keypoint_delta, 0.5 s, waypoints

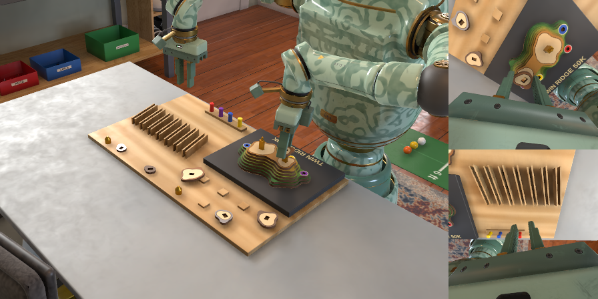R -87 612 1230, 0 100 0, -85 0 53, 22. L 157 640 959, -7 100 0, 37 3 93, 38. Base. Camera 755, 2 56 83, 100 -3 0

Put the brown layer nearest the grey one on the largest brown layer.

R500500500 L504504504495499492504499509 B500500500
